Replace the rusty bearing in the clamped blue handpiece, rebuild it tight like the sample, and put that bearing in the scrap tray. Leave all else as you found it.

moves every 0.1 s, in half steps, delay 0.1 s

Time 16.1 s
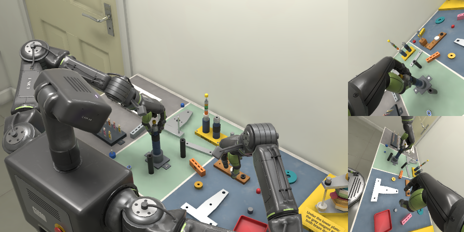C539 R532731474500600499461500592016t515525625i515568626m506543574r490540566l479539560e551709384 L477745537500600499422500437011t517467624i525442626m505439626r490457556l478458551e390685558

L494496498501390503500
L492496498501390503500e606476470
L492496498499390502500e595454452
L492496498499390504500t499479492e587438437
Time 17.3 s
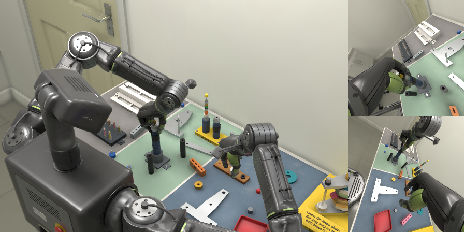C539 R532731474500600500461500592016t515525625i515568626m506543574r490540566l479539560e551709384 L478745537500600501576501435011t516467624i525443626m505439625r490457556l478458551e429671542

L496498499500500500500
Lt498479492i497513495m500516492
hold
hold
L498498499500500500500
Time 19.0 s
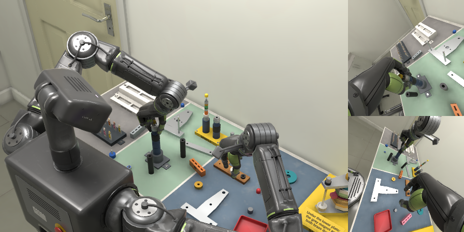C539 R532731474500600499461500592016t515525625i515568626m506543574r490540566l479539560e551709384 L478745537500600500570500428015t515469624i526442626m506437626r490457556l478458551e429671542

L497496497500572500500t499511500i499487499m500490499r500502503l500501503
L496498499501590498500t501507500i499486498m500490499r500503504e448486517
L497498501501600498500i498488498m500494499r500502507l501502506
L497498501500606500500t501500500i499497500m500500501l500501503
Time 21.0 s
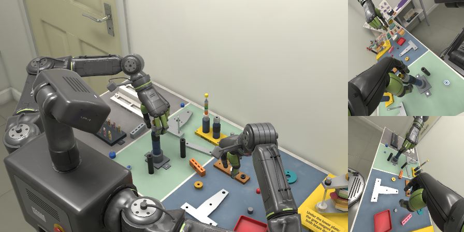C539 R532731474500600499461500592016t515525625i515568626m506543574r490540566l479539560e551709384 L477745537499600500441500581034t514478624i524429625m506429625r490460566l478461560e389703561

L501498498500608500500t501498500i500502500m500502500e603504493
L498498499502600501500t501495500i500504500m500505500
L498498499503588499500i500504500
L497500501502568501500t500496500i500504500m500505500
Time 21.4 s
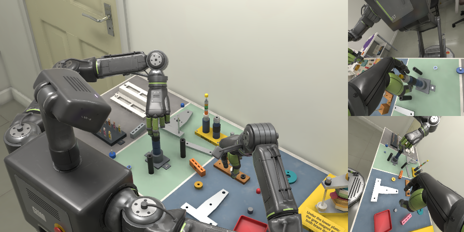C539 R532731474500600500461500592016t515525625i515568626m506543574r490540566l479539560e551709384 L477745537500600499513501599028t515475624i524432625m506432625r490460566l478461560e408705560

L497500501502546501500t500496500i500504500m500505500e542490488
L497498501502528501500i500504500m500505500
L496498499502514501500t500496500i500505500m500505500
L498498499500498500500t500496500i500505500m500502500e496482499
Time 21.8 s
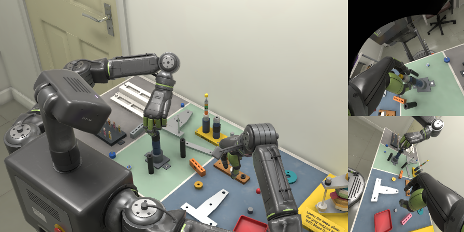C539 R532731474500600500461500592016t515525625i515568626m506543574r490540566l479539560e551709384 L477745537500600500543500590019t515471624i524436625m506437625r490460566l478461560e418704557

L497498501500484500500t500501500i500505500m500499500e487478502
L496498501500460500500i500505500m500499500
L496498499500438500500t500495499i500502499m500505498
L496498499501420498500t501488497i499504498m500507497r500500498l501499498
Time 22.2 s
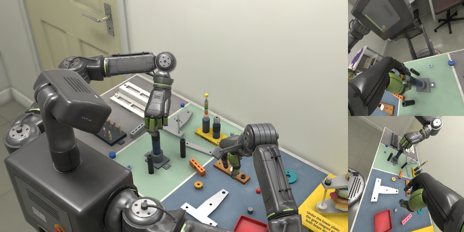C539 R532731474500600500461500592016t515525625i515568626m506543574r490540566l479539560e551709384 L477745537499600500525500597017t515471624i524441626m506437626r490460566l478461560e415701558

L498498499501406498500t501484495i499505497m499509496r500500497
L498498499500398500500t501485495i499506497m499510496l501499497
L498496499500396500500t501486496i499506498r500500497
L498496499501398498500r500500497l501500498e417482497
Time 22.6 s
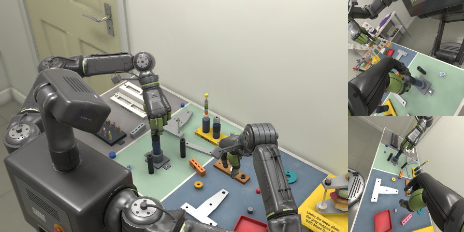C539 R532731474500600500461500592016t515525625i515568626m506543574r490540566l479539560e551709384 L477745537499600500456500590013t516468624i524442624m506438625r490460563l479460557e398703561

L498496499501400498500l500500498
L498496499501406498500r500500497l500500498e445464489
L500496500500414500500
L500496500500420500500r500499497l500499498
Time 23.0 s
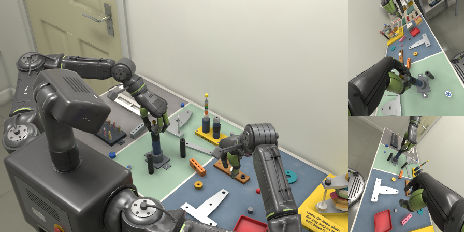C539 R532731474500600500461500592016t515525625i515568626m506543574r490540566l479539560e551709384 L477745536500600500408500539013t516468624i524442625m506438625r490460560l479460554e382698560

L498496499500420500500
L498496499500420500500e509458492
L500496500500418500500t500487496r500499498l500499498
L498496499500414500500
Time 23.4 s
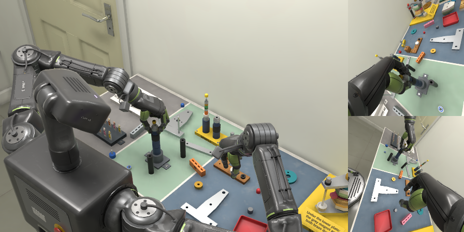C539 R532731474500600499461500592016t515525625i515568626m506543574r490540566l479539560e551709384 L477745536500600500402499481013t516468624i524442625m506438625r490459557l478459553e380690558

L498496499500408500500r500499499e567462494
L500496500499402502500r500498499
L500496500499398502500
L498498499500396500500e605470479
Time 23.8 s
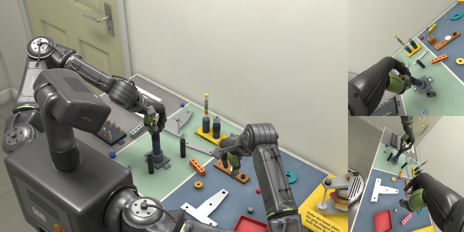C539 R532731474500600499461500592016t515525625i515568626m506543574r490540566l479539560e551709384 L478745536499600500436499423013t516468624i524442625m506438625r490457556l478458551e394682557

L498498499500396500500
L498498499499396502500e595484471
L498498499499396502500e585464456
L496498499499398502500e575446442
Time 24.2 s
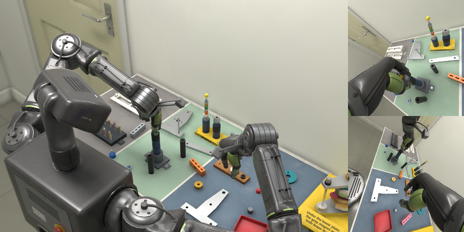C539 R532731474500600499461500592016t515525625i515568626m506543574r490540566l479539560e551709384 L478745537500600500508500400013t515468624i524442625m506438625r490457556l478458551e415678552

L496496499500400500500e563456446
L498496499498416499500
L498498499498438499500
L497498497498466499500
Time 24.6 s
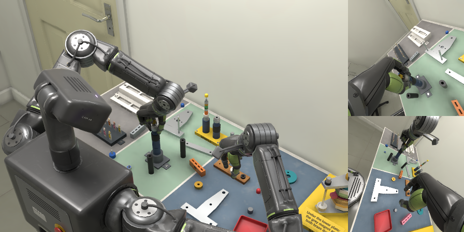C539 R532731474500600500461500592016t515525625i515568626m506543574r490540566l479539560e551709384 L478745537499600501568501427013t515468624i524442625m506437626r490457556l478458551e428670542

hold
hold
L496498499500500500500
hold
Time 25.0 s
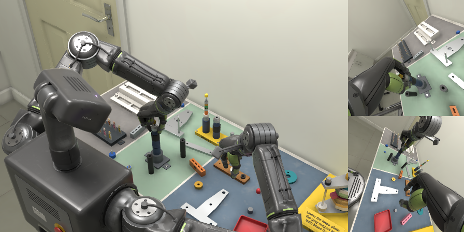C539 R532731474500600500461500592016t515525625i515568626m506543574r490540566l479539560e551709384 L478745537499600501575501434013t515468624i524442625m506438626r490457556l478458551e430671541

hold
hold
L499498497499504497500t499489497i499504499m500508497
L499498497497510497500t500496499i500501500m500503499
L499498497496518499500t500501500i500499500m500499500
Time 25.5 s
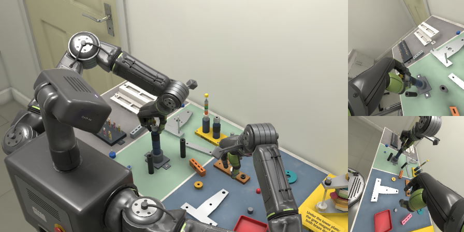C539 R532731474500600500461500592016t515525625i515568626m506543574r490540566l479539560e551709384 L478745537499600502575502433013t515468624i524442625m506438626r490457556l478458551e430671541

L499498497498528499500t500503500i500497500m500497500
L499498497498550499500t499505500i500496500m500495500
L498498499499572497500t499510500i500490500m500492500r500501502l500501501
L496498499499590497500t499507500i500489499r500502506l501502505
